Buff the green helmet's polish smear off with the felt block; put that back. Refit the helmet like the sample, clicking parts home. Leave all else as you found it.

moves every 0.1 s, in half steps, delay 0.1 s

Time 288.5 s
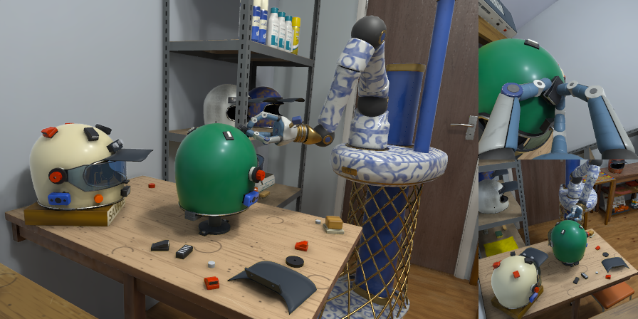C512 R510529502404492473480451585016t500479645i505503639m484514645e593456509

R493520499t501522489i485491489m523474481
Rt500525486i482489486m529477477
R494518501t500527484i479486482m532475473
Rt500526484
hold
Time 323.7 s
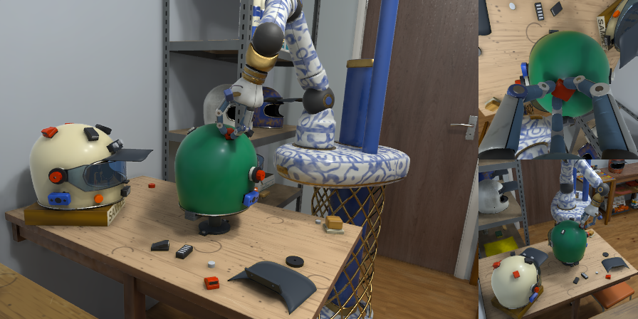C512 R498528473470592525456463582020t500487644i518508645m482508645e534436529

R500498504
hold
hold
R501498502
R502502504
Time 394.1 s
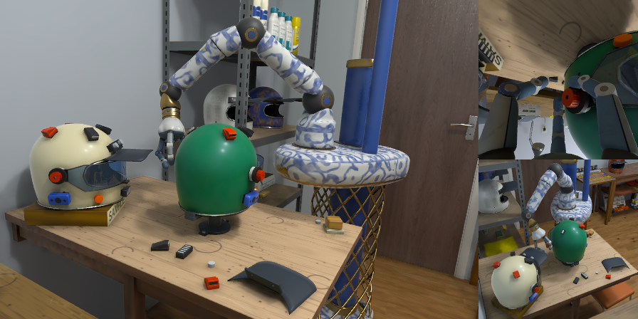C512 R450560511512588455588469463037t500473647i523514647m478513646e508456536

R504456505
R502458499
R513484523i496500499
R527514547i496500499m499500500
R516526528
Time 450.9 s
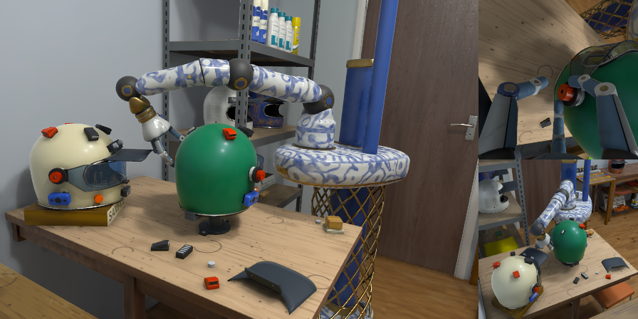C512 R452557514549585519575470441042t500473646i524513647m471517647e499490517

R483440524501520515500m502498500
R475418536500530522500t500504499i495498498m504497498
R473406546499538527500t500500501i500501500m502499500
R472412553499542529500t500499500i501501500
R473424559495544531500m500500501e532416529
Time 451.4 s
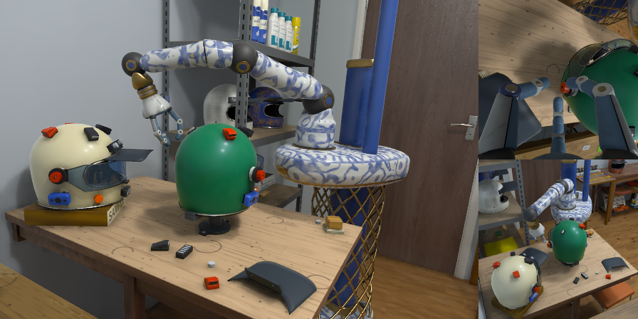C512 R446540521539592509564480425033t500476646i520512646m478513646e503475521

R477438564491546533500e537416531
R480458565488546535500
R482478564485544534500
R481500562480542532500
R480518560475540532500
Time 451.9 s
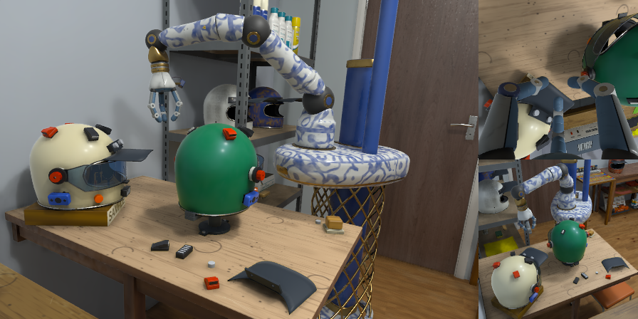C512 R439527537510599489532486406036t500474646i522513646m478513647e512455528

R479538554470536530500
R476554547465534530500
R470570539460530528500
R465582530457526525500
R458592518454524524500
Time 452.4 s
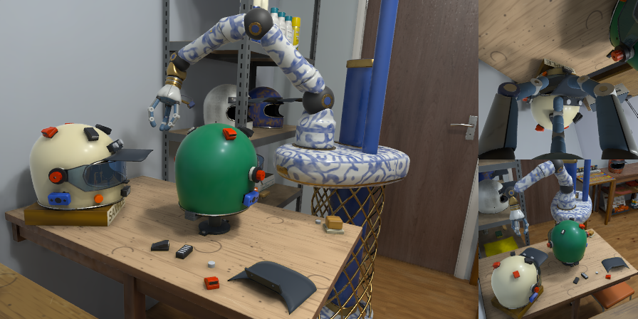C512 R432537550477590462507463407036t500474646i522513646m478513647e513449540

R451598508453522522500
R446600499452518521500
R445600491453514518500
R442598481454512515500
R439596474456510514500
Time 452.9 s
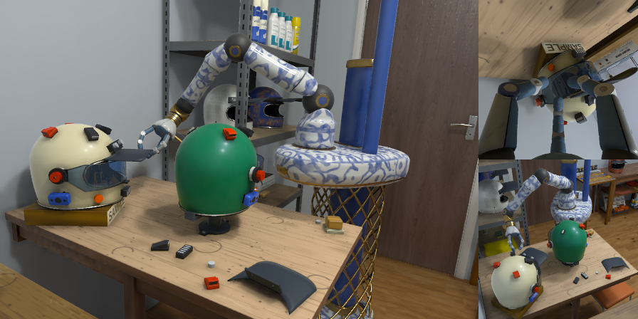C512 R418562551454562437501429430036t500474646i522513646m478513647e497468558

R439588469459510513500
R442580466463508511500
R458560471473506508500
R473538480483504506500
R488516488491502504500
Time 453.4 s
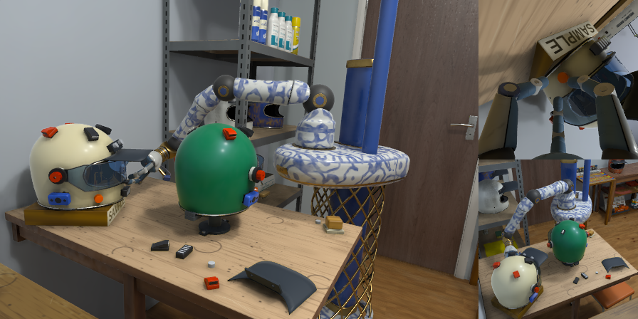C512 R403583544444534425503410457036t500474646i522513646m478513647e489503569

hold
hold
hold
hold
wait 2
R497500495
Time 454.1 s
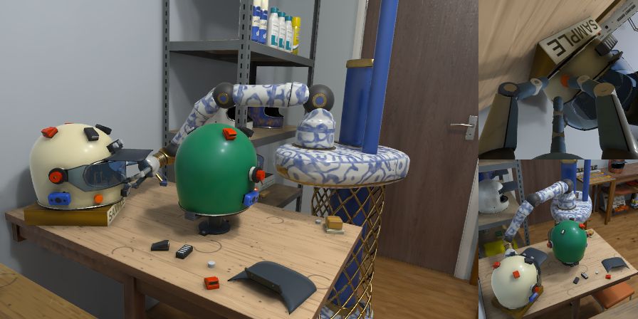C512 R401585543442530424505408461036t500474646i522513646m478513647e489507570

R497502488
R492504479
R489504472
R488504470500498500500
R491504476
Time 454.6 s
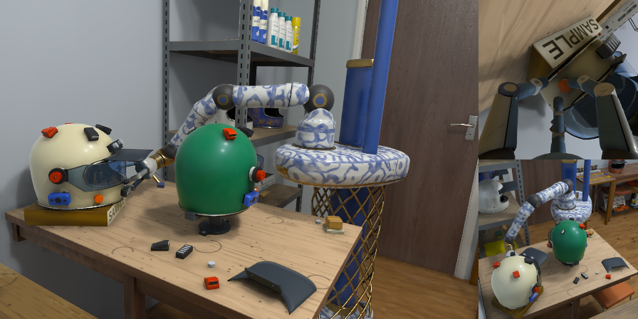C512 R399586538443530424505408461036t500474646i522513646m478513647e489509568

R493502486
R496498491
R497498493m500503500
R497498495500500500500t500501500
Rm499504500
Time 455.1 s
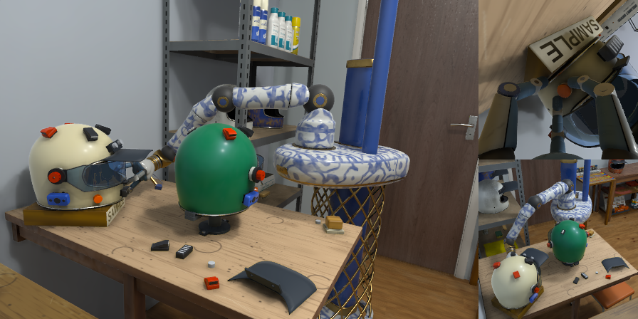C512 R398586535443530423505408461035t500473646i522513646m479511646e488510566

Rt500501501m498504501
Rt500502501i498499500m501502501
Rt500507500i493496500m506498501
Rt500510499
Rt500510496i490494496m510495495
Rt500516492i481489489m517490489
Rt500520489i474485483m523487484
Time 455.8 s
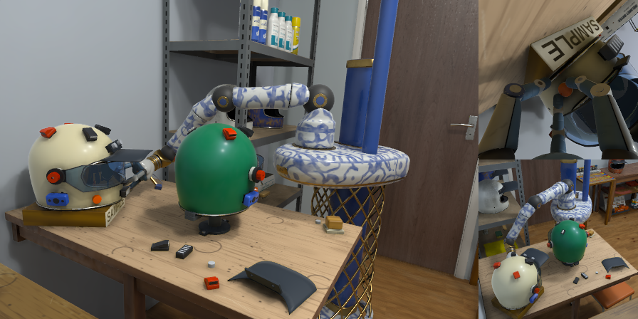C512 R398586535443530423505408461026t500479647i520511647m484509646e488510566

Rt500513493i476488485m521490486
Rt500505498i478492487
Rt500499501
Rm522493487
R500500500500500500500t500499500
hold
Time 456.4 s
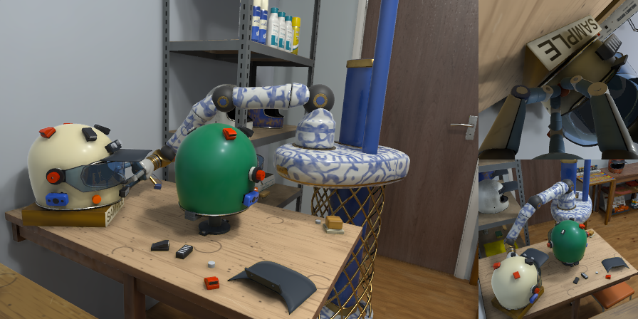C512 R397585534443529423505408461009t500496638i516503644m484503644e488510566

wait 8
R503502505
R504502509
R507504514
R512504521
R515506526
R516504528502502499500
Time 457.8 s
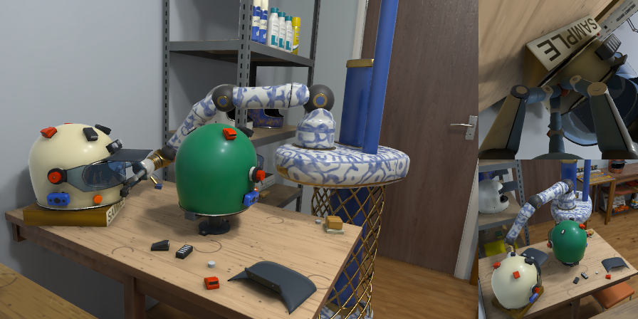C512 R398585536443529423506408461009t500496638i516503644m484503644e488510566

R513500523t500502501i487495493m515496492
R510502517t500496504i494500498m507500498
R507502514t500488509i505506506m495507506
R504502509t500487507i504506504m496506504
R502500504t500492504i502503502m499504502
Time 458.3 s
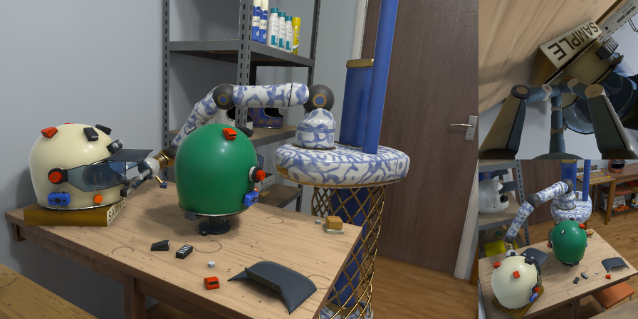C512 R401586542443530424505408461002t500493641i509504643m490503643e489508569

R501500502t500499500
Rt500508497i491495495m509495495
Rt500514493i483490489m517490489
Rt500516493i481489488m519489487
Rt500509495i488493492m512493491
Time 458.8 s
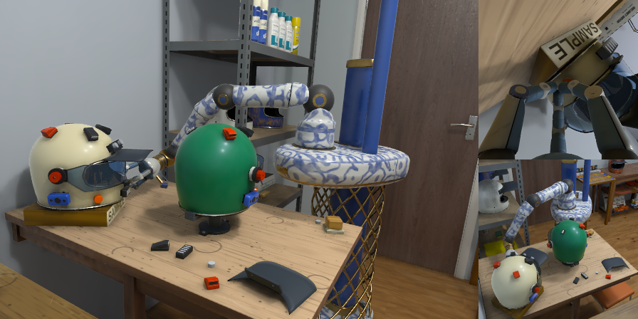C512 R402586542443530424505408461000t500491643i506503642m494503642e489508569

Rt500493504i508505505m492505505
R501500497
hold
hold
hold
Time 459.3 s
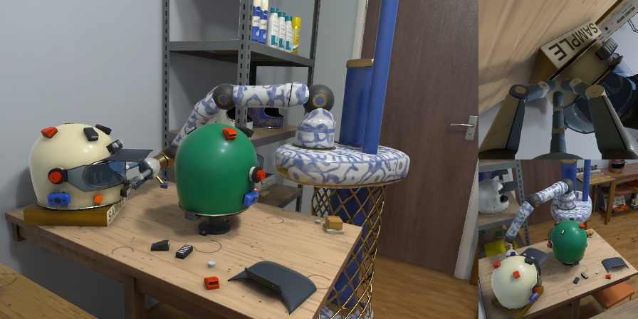C512 R402587542443530424505408461014t500485646i513507646m487507647e489508569

R498498501501500497500t500493500i506504500m494504500
R498496501t500488500i510506500m490506500
hold
R500498500
R501498502
R503498505m499501500
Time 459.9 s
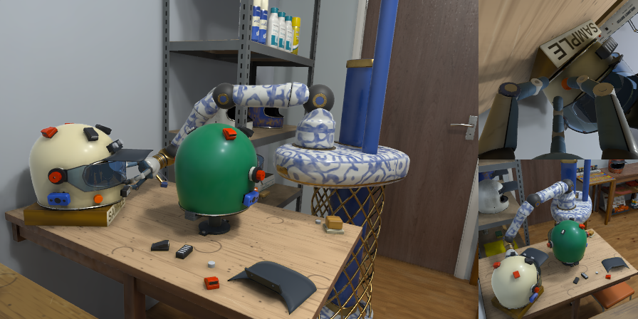C512 R401586542443531424504408460036t500474646i522513646m478513647e489508569

R509498514
R515498522
R517498525
R517498525
R512498516
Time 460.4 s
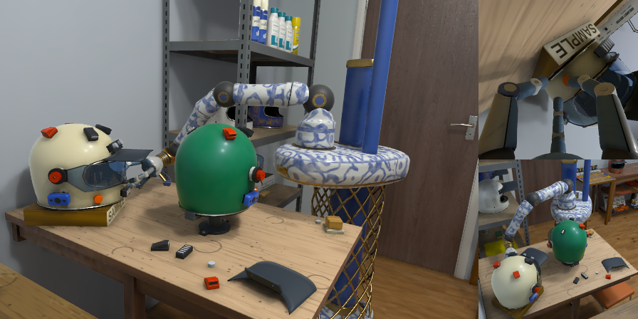C512 R404586546443531424504408460037t500473646i523513646m477513647e489506571

hold
hold
hold
hold
R496494502504500505500t500498500i502501500m498501500
R491486504511500508500
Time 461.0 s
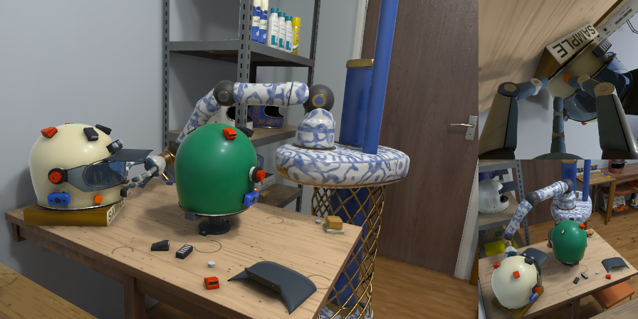C512 R405585548443531424504408460038t500473646i523513646m477513647e489505572

R484470508522500514500
R475458512534498519500
R467450514540498523500
R460448514543498526500
R455448513544496528500
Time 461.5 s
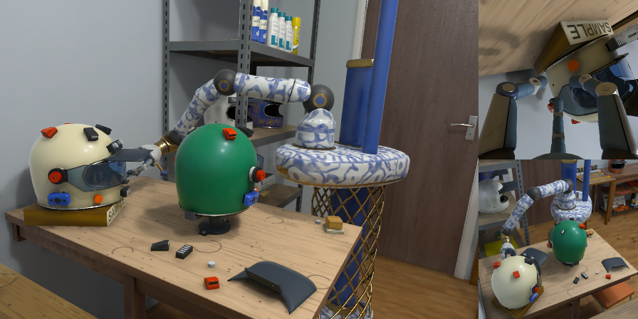C512 R399576551438540433519424438042t500471646i525514647m475514647e489495568

R452450510542496529500
R451452508542498529500
R451456504542500529500
R453462500538500528500
R460470495534500526500
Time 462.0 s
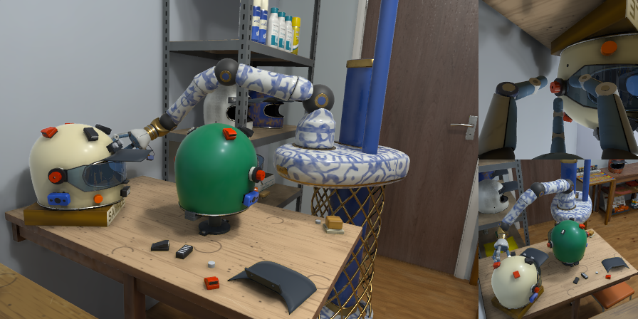C512 R386564554428546448536461415042t500471646i525514647m475514647e490486560

R472480493526500518500
R484488494517502512500
R493496499507502506500
hold
hold
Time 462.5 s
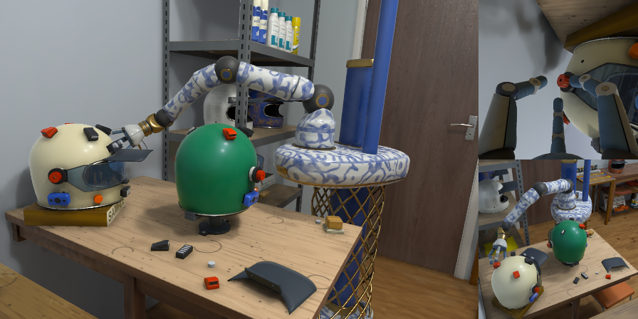C512 R380560553422545456539481410042t500471646i525514647m475514647e491485555

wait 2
R496502495
R489506492
R479512488499498498500
R473516484
R473516484
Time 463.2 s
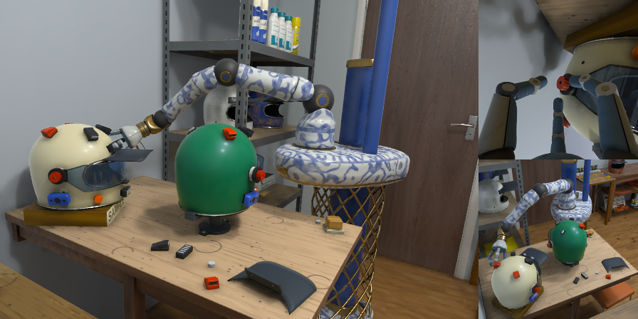C512 R378561551422545456540480410042t500471646i525514647m475514647e490488555

R478512486
R487506491
R493504494
Ri500501500
Rm500502500
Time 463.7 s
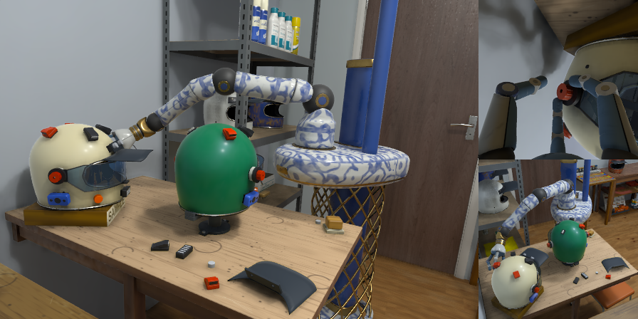C512 R373564549423545456540480410041t500471646i525513646m475513647e489495556

hold
Rm500503500
Rt500502500i498500500m503501500
Rt500508500i493497500m508498500
Rt500511500i490495500m510496500
Rt500511500i489495500m510496500
Rt500503500i497499500m501501500
Rt500502498i493497496m508497496
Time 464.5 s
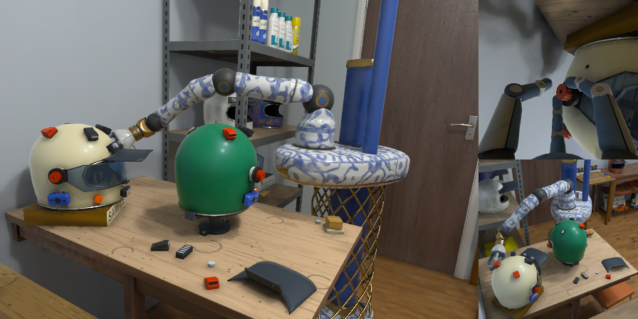C512 R373564548423545456540480410025t500482646i519510647m480509647e489495556

Rt500508494i483492489m518492489
Rt500517489i474487482m527487482
Rt500515491i473487482m528487482
Rt500508496i474490484m527490484
Rt500502499
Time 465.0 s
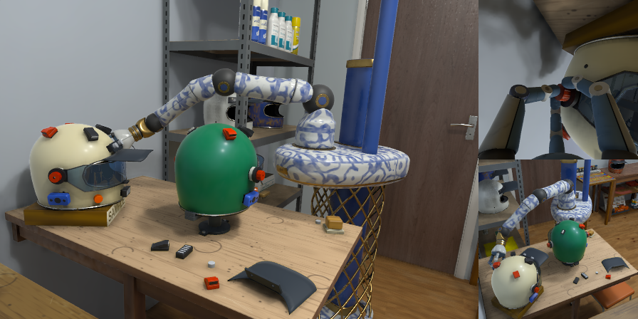C512 R373564547423545455540480411012t500495638i518504644m482504644e489495555

hold
hold
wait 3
R502500508
R503498512m526493485
R508498516i474493485
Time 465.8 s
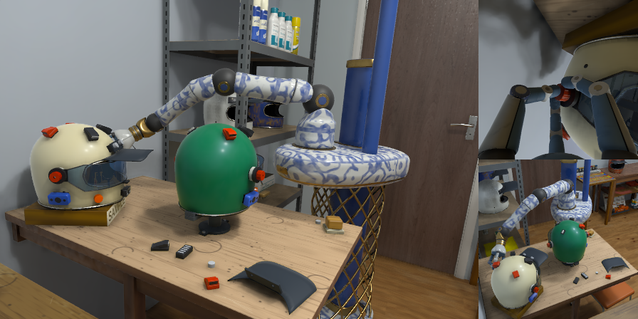C512 R373564548423545455540480411012t500495638i518504644m482504644e489495555

R512498521
R514498524
R516498528m527493485
R514498529
R513498527i473492484
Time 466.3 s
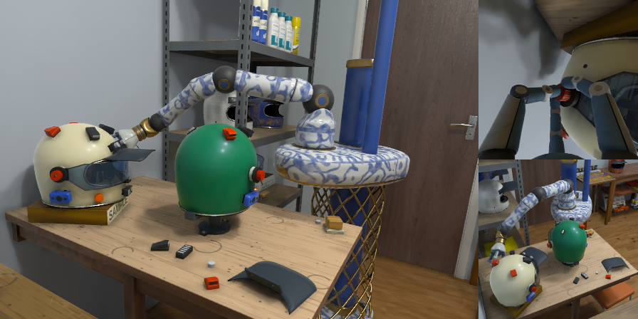C512 R376564552423545455540480411012t500496638i518505644m482504644e489493557

R510498522
R509498518
hold
hold
hold
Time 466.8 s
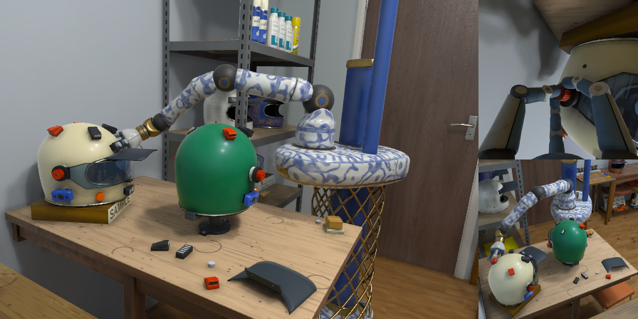C512 R377564555423545456540480410011t500496638i518505644m482504644e489492558

Rm528494484
Rt500501500i480492489m522495489
R502496508i492498497m508498497
R500496509t500499500i500501500m499500500
R500496509498502501500t500499500i501501500m499501500
Rt500498500m499501499
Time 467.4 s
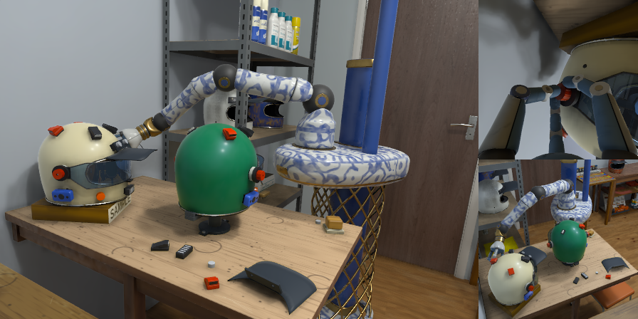C512 R377564556423545456540480410015t500495638i520506645m480504645e489491558

Rt500497500i500500499m499501499
Rt500491502i503503499m496504500
R503496501t500485505i505506500m495507502
R508494503t500484506i506508501m496507502
R517492507t500487506i503506502m498506502
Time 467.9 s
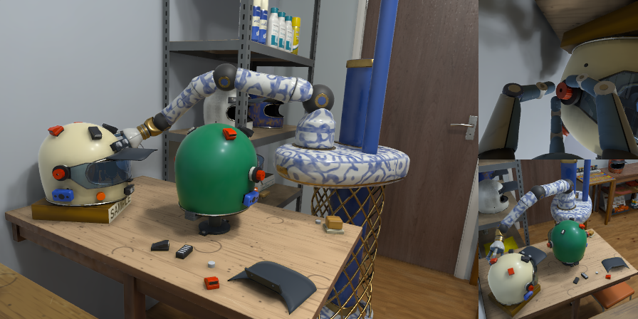C512 R378563557422545456539480410030t500483642i524510645m476509645e489491559

R524488513t500492503i500502501
R527482516t500495502
R528482518i499500500
R519488511
R506496504
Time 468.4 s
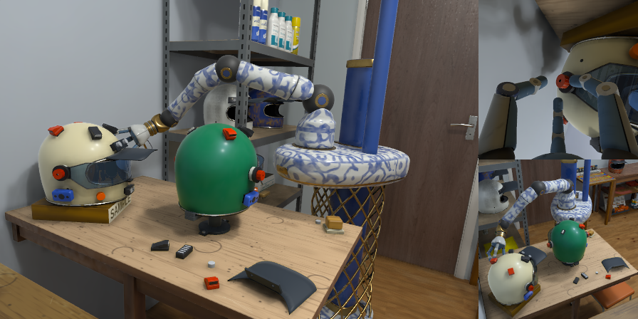C512 R384560560422545456539480410041t500472646i526514646m475514646e491484559

hold
hold
hold
R508488498505498502500t500499500m499501500
R519472498512494503500
R538448491520488504500
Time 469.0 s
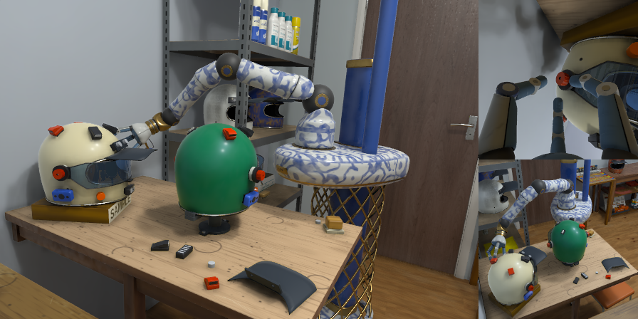C512 R386558560422545456540482410042t500471647i525514646m475514646e492482558

R550428485529484506500
R558418473537480507500
R559416461539476508500
R557422447542474509500
R553428435545472510500
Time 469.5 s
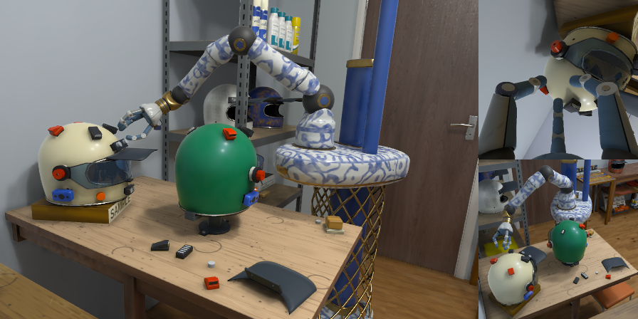C512 R399539553426553458555512417043t500471647i525514646m475515646e502461549

R548436420545470512500
R543446413545468512500
R538458407545468512500
R534468400545470512500e559468447
R532476394545470512500e553478448
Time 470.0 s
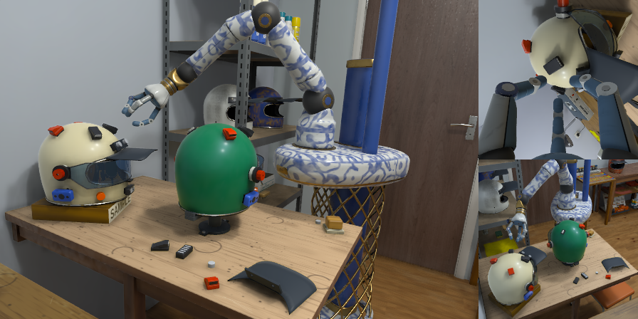C512 R411525531430561463570548447043t500471647i525514646m475515646e519444536

R529484393544468512500e547486453
R524494393544468512500
R524500391544470512500
R523508390544470514500
R524514391544470514500
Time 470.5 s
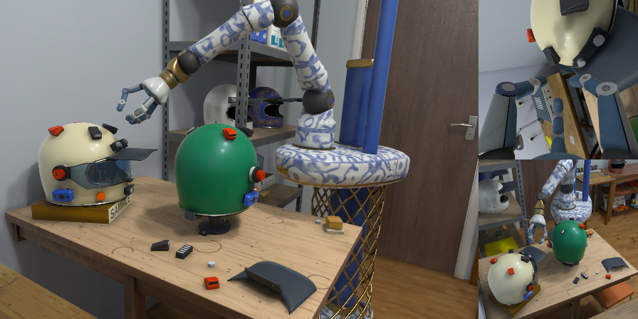C512 R419523502432567470572569493043t500470647i525514646m475515646e531441523

R523522394544470514500
R522526397544470514500
R523534400546470513500
R523540405546470513500
R524544411546472513500
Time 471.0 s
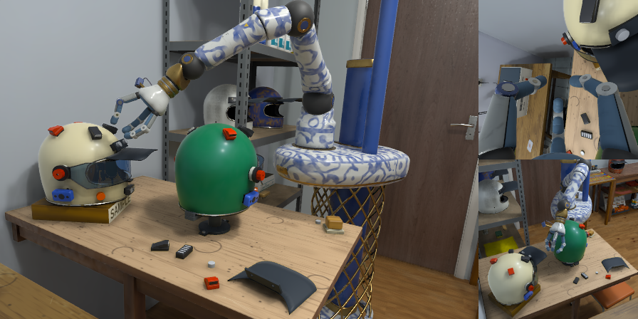C512 R425531475431569480558570542043t500470647i525514646m475515646e539450503

R526550419546472513500
R528556425548474513500
R530560433548474513500
R533564440547474511500
R536570450549474510500
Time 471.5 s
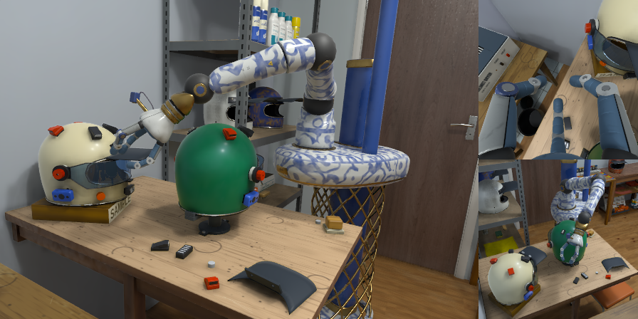C512 R432546455427568492535547581043t500470647i525514646m475515646e551474481

R538576460551476509500
R540578468550476507500
R545584479550476507500
R549588492552478506500
R551588505551480505500
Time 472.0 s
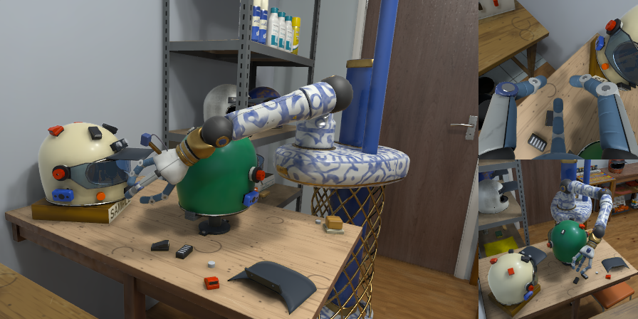C512 R443567446422563506512506599043t500470647i525514646m475515646e563501472

R553592514550482503500
R553588523547484500500e546586509
R550578530542486500500e541574512
R537558527532490498500e530552512
R522536518519494498500
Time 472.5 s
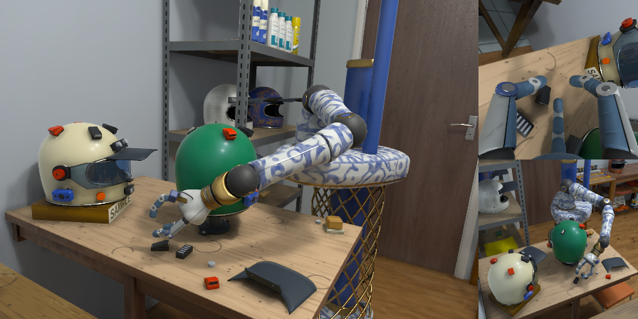C512 R457589452419556519497464593043t500470647i525514646m475515646e575524473

R511518508508498498500
hold
R500500500500500500500
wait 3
R495504503
R487510506499502498500
